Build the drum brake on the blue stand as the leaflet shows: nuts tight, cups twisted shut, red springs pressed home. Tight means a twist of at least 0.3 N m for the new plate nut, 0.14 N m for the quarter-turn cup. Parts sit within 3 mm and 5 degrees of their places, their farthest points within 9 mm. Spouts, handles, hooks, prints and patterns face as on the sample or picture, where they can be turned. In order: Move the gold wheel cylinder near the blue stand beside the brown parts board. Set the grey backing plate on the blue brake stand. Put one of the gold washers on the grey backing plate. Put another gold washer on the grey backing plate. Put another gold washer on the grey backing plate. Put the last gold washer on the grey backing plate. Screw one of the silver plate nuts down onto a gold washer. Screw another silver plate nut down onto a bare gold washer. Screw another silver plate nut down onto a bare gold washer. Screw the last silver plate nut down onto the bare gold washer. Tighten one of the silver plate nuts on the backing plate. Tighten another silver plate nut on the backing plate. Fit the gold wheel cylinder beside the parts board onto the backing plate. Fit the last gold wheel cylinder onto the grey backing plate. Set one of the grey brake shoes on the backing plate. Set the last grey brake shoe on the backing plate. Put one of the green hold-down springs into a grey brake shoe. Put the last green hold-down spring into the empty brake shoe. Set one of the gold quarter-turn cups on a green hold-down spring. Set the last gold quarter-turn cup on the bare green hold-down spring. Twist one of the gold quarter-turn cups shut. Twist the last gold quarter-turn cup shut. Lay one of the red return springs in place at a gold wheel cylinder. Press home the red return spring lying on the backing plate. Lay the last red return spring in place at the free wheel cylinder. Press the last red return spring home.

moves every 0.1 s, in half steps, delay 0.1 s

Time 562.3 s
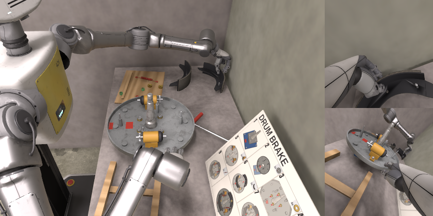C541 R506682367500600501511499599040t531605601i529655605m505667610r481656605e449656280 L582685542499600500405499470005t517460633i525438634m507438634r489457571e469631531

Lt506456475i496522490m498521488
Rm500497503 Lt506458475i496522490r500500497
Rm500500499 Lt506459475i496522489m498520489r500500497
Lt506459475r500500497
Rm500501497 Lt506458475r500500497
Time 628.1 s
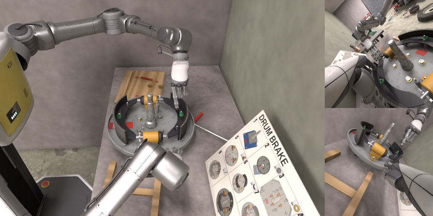C541 R505682367500600501511499599039t531605601i529655605m505666610r481656605e435651294 L516655445509600499507500600073t509510633i516388634m507453581r489456571e444605519

L489502523500494500500t501493501i500510501e489494518
L480506547501488502500t502490501i500511501
L470512574500482503500t502490500i500510500
L461516595500476503500t502489499i500510497
L453520613500472503500t502490496i500511494
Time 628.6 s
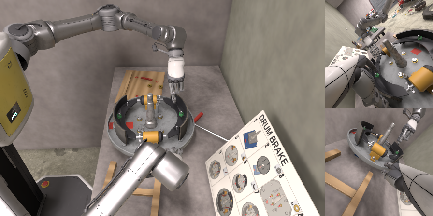C541 R505682367500600501511499599039t531605601i529655605m505666610r481656605e435651294 L510657459508600500495500600050t511495634i517405635m507453580r489456571e434604531

L451522620498470504500t502490493i499510491e420492578
Rm500497504 L451528620499470506500t502491491i500509491
L453532618499470506500t502491492i500509494
Rm500497504 L453536616501472504500t502491495i500504497
Rm500498503 L453540616500472503500t501493498i500504500
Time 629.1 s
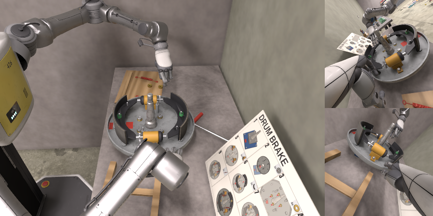C541 R505682367500600501511499599039t531605601i529655605m505666610r481656605e434651294 L498665489504600501469500595026t515479623i517420623m507453580r489456571e411602549

Rm500498502 L452546614498472504500t499501503i500501500e428490537
L453548613498470504500i501505499m500500498r500500499
Rm500496504 L455550612499470506500t499504499i500502500m499500500r500500501
Rm499498502 L457554608501474504500t500498497m500500501
Rm499499501 L463556589500478503500m500500501r500500501
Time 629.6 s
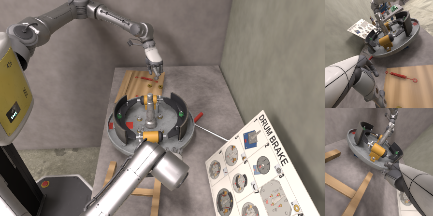C541 R505682367501600502511498599038t531605601i529655605m505664613r481656605e435651294 L486678518501600500446500584025t515480623i517424623m506453580r489456572e393600557

L473556564501484502500t501496499
Rm500499500 L485550533501490502500t500499500i500501500
Rm500499499 L494540512t500496500i501504499m500500499r500500498
Rm500500498 L498522501t500499500i500499500m500499500r500500499
Rm500501497 Lt500498500i500501500m500499500
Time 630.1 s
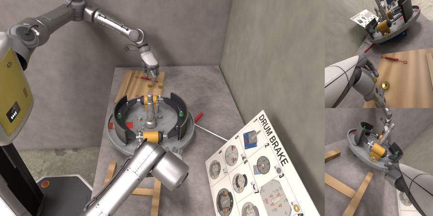C541 R505682367501600502511498599039t531605601i529655605m505664612r481656605e434651294 L482690528499600500439500579020t515476622i518426623m507453580r489456571e390604558

Rm500502496 Li499498500m500500501r500500501
Rm499503495 Li500499500
Rm499503494
Rm499504493
Rm500504492
hold
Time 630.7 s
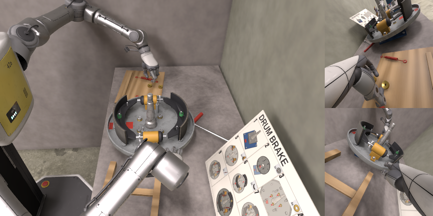C541 R505683367500600500511500599041t531605601i529655605m504669607r481656605e435651294 L482690528500600500439500579021t515475622i517424623m507453581r489456571e390604558

Rm500501497 L499496496
Rm500498504 L498496494
Rm500496507
hold
hold
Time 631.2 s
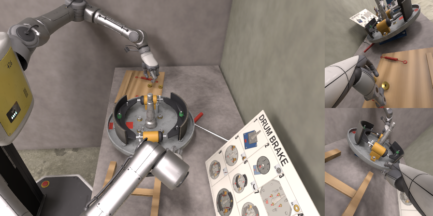C541 R505683367500600500511500599040t531605601i529655605m505667608r481656605e435651294 L482689527500600500439500579021t515475622i517424623m507453581r489456571e390604558

Rm500498502 L499512498
Rm500498503 L498528497
Rm500498503 L498536497499500498500
Rm500497503 L498534497e512516496
Rm500497503 L496530498
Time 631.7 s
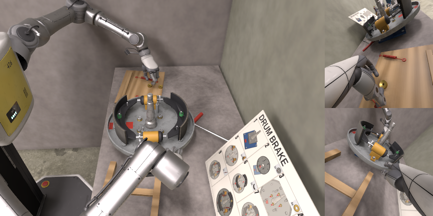C541 R505682367500600500511500599040t531605601i529655605m505667609r481656605e435651294 L482695527500600499439500579021t515475622i517424623m507453581r489456571e391607558

L499524498
L497516500
hold
Rm500497503
Lt500499500i500501500
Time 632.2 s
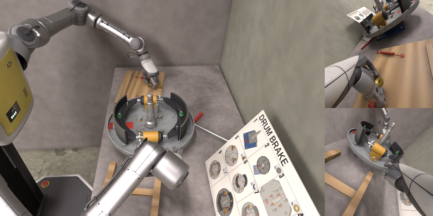C541 R505682367500600500511500599040t531605601i529655605m505666609r481656605e435651294 L482699527500600499439501579020t516475622i517424623m507453581r489456571e392609558

Lt501495500i500504500
hold
Rm500497504 Li500504501
L498500497t501496500i501504501
Lt501496501
Rm500496504 Lt501496500i501505500
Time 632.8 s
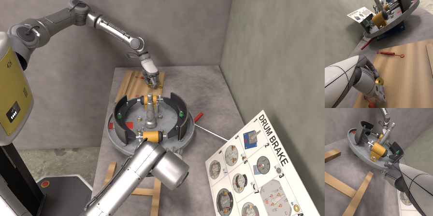C541 R505682367500600500511500599040t531605601i529655605m505666609r481656605e435651294 L482699527501600499439501579011t517468622i518429623m507453581r489456571e392609558

Lt500499500i499500500
Lt500497499i500503499m500500499r500500499
Lt500495498i500506498m500500496r500500497
Rm500496504 Lt500495498i501506498
Lt500495499m500500497r500500497
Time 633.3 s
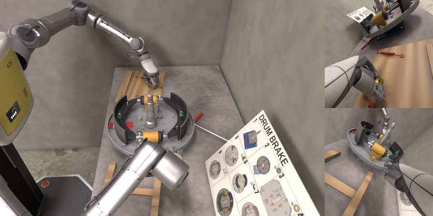C541 R505682367500600500511499599039t531605601i529655605m505666609r481656605e435651294 L482699527500600499439501579009t517467622i518430623m507453577r489456569e392609558

Rm499496505 Lt500495499m500500497r500500497
Rm499495506 Lt500495499i501505499m500500497r500500497
Rm499496505 Lt500495499m500500497r500500497
L499496498t500495499m500500497r500499497
L499480496
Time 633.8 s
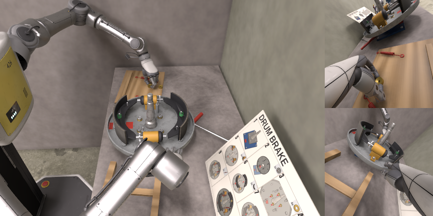C541 R505682367500600501511499599039t531605601i529655605m505666610r481656605e435651294 L482699527500600499439501579009t517467622i518430623m507453573r489456564e392609558

L501462487500502500500t500495499m500500497r500499497
L503444460502506499500
L506436434502510499500t500495498m500499497r500499498
L510434409500514500500
L514434393498516501500
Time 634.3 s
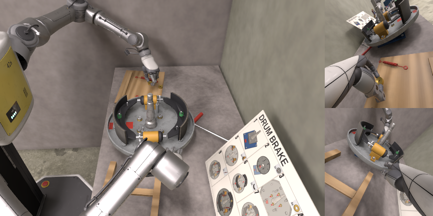C541 R505682367500600501511499599039t531605601i529655605m505666610r481656605e435651294 L484687515501600500444500583010t517467622i518430623m507452568r489454561e393604557

L514436386500516503500e546486481
L517436387500516500500
L519438387500518500500
L524440386500518500500
L532442388500518500500
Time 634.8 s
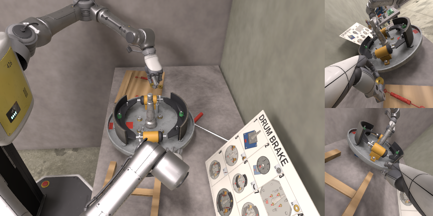C541 R505682367500600501511499599039t531605601i529655605m505666610r481656605e435651294 L489671487500600500458500591010t517467622i518430623m507452568r489454561e406602552

L540446389497518500500e587502449
Rm500495505 L549450390497518500500
L556454393500518500500t500495499r499499499
L561458394500518500500
L566460397499518498500
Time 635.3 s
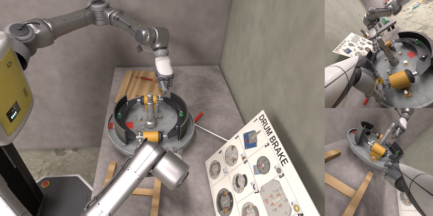C541 R505682367500600501511499599039t531605601i529655605m505666610r481656605e435651294 L503659459499600500473500596010t517467622i518430623m507452568r489453560e429602536

L569460398499516498500e590496400
L567464402500516497500
Rm499496505 L556484420500514497500
L539506442499510498500
Rm499495505 L520522470499506498500
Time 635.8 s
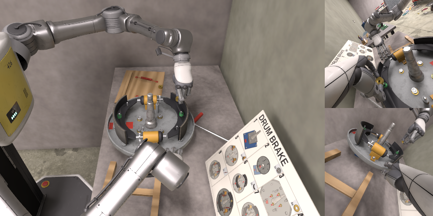C541 R505683367500600501511499599040t531605601i529655605m505666609r481656605e435651294 L519654437499600500486500599010t517467622i518430623m507452568r488453560e447603513

Rm499495505 L507528490t500495499
Rm499495505 L500520500
L498508501
Rm499495505
Lt500495499
Lt500495499
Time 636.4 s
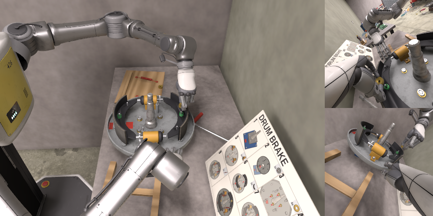C541 R505682367500600501511499599039t531605601i529655605m505666610r481656605e435651294 L520658435500600499487501599010t517467622i518430623m507452568r488453560e448606511

Rm499495506 Lt500495498
Rm499494506 Lt500495498
Rm499495506 Lt500495498
L497498500t500496499i501506498
Lt500496499
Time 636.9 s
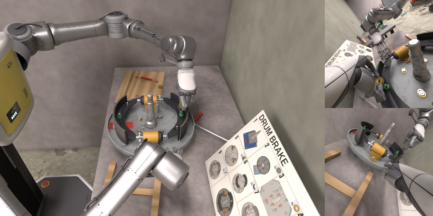C541 R505682367500600501511499599039t531605601i529655605m505666610r481656605e435651294 L520658435500600499487501599010t517467622i518430623m507452568r488453560e448606511

L496498501t500495499
Lt500495499
L497498502t500495499
Lt500495499
Lt500495498
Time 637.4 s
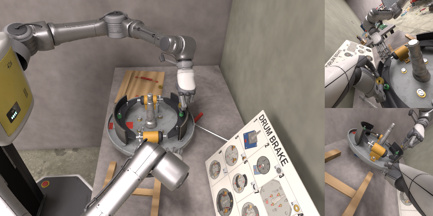C541 R505682367500600501511499599039t531605601i529655605m505666610r481656605e435651294 L520658435500600499487501599010t517467622i518430623m507452568r488453560e448606512

Lt500495498
L498508501t500495498
L498522501t500495499
L498530501
Rm500495505 L498526501
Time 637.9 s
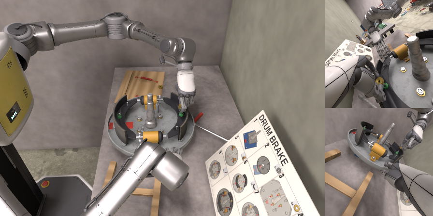C541 R505682367500600501511499599039t531605601i529655605m505666610r481656605e435651294 L520662436500600499487501599010t517467622i518430623m507452568r488453560e448608511

L498520501
L497516500
L497514500
L497514500499500498500e502504496
L498510501e502502496
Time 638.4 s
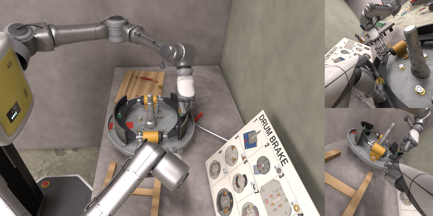C541 R505682367500600501511499599039t531605601i529655605m505665610r481656605e435651294 L520667435500600499487501599010t517467622i518430623m507452568r488453560e448610511

Rm499496505 L498504501
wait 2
Rm499496504 Lt500496499i500504499
Rm499497503 Lt500499500i500501500
Rm499496504 Lt500501500i500499500
hold
Lt500501500i500499500
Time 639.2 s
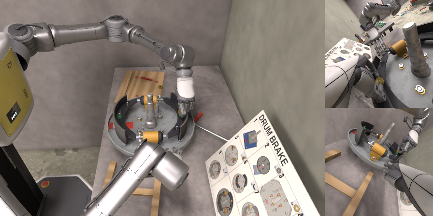C541 R505682367500600501511499599039t531605601i529655605m504666610r481656605e435651294 L520667435501600499487501599011t517468622i518429623m507452568r488453560e448610511

Lt500501500
Lt500502500i500499500
hold
L498492501
Rm500495505 L497476502
L497456507t500502500i500499500
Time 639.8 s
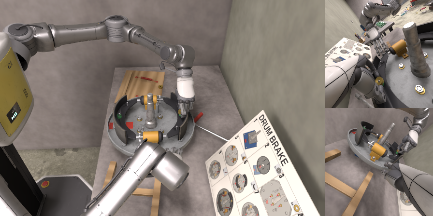C541 R505682367500600501511499599039t531605601i529655605m505666610r481656605e435651294 L520665436501600499487501599014t516470622i518428623m507452568r488453560e448609512

L498442521t499506500i499497500m500501503r500501503
L499440540500502500500t499505500m500501506r500501505
L500464574501504502500i499498500m500502508r501501506
L500492606501506502500i500499500m500500507r501501506e479498535
L500514626500508500500m500500505r500501505e475510538
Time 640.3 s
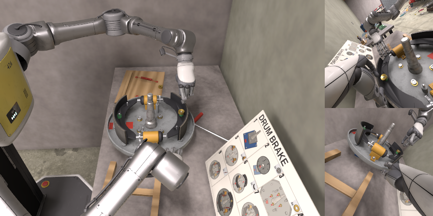C541 R505682367500600501511499599039t531605601i529655605m505665610r481656605e435651294 L520656450500600499489501599020t516475622i517424623m507454577r489455567e444605518

L499524632500508500500m500499503r500502504e474512536
L492532629501506502500m500500502
Rm499496505 L483538626501506502500
L474542625501506502500r500500501
L465546622501508502500e466518535
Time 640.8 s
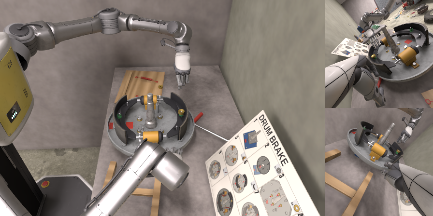C541 R505682367500600501511499599039t531605601i529655605m505666610r481656605e434651294 L517665483500600499496501600020t515475622i517424623m507453580r489457571e435609529

L456552616503508500500e464516536
L450552611503506500500e458518538
Rm499496504 L442556607501506502500e457526536
L441556602500506500500e462522533
L445554594500506500500
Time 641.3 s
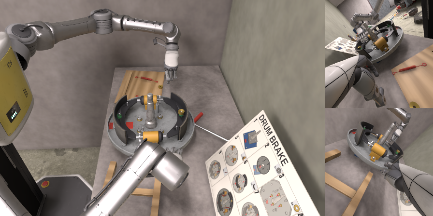C541 R505682367500600501511499599039t531605601i529655605m505665611r481656605e434651294 L503680515500600499502501600020t515475622i517424623m507453580r489457571e423614540

L453548581503506500500
L469542552
Rm500497504 L483536525
Rm500497503 L494520505
hold
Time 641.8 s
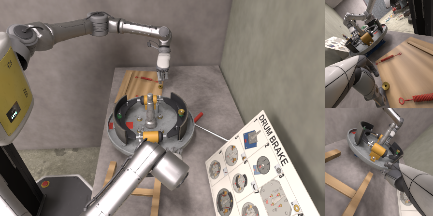C541 R505682367500600501511499599039t531605601i529655605m505666610r481656605e434651294 L497689525500600500505500600020t515475622i517424623m507453580r489457571e418618543

L499498498500500500500
hold
Rm499497504
hold
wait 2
Rm499497503 L498496497
